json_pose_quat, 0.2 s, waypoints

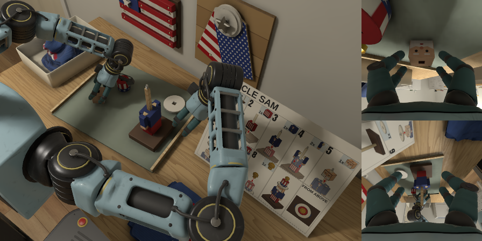R 402 -298 240, 6 36 -93, -99 17 0, 76, tips 19 -46 131, 19 46 131, -19 46 131, -19 -47 131. L 454 129 57, -25 47 -85, -88 -47 0, 65, tips 19 40 132, 19 -41 131, -19 -41 131, -19 40 131. Base. Camera -70 -560 935, 51 32 -80, 53 -85 -1
{"right": {"position": [0.402, -0.298, 0.240], "rotation": [0.144, -0.634, 0.750, 0.121], "gripper": 0.076, "thumb": [0.019, -0.046, 0.131], "index": [0.019, 0.046, 0.131], "middle": [-0.019, 0.046, 0.131], "ring": [-0.019, -0.047, 0.131]}, "left": {"position": [0.454, 0.129, 0.057], "rotation": [0.141, -0.823, 0.495, 0.238], "gripper": 0.065, "thumb": [0.019, 0.040, 0.132], "index": [0.019, -0.041, 0.131], "middle": [-0.019, -0.041, 0.131], "ring": [-0.019, 0.040, 0.131]}, "base": [0.000, 0.000, 0.000]}

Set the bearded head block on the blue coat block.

{"right": {"position": [0.402, -0.299, 0.240], "rotation": [0.149, -0.633, 0.749, 0.126], "index": [0.019, 0.047, 0.131], "ring": [-0.019, -0.046, 0.131]}, "left": {"position": [0.454, 0.129, 0.041], "rotation": [0.138, -0.826, 0.494, 0.233], "middle": [-0.019, -0.040, 0.131]}}
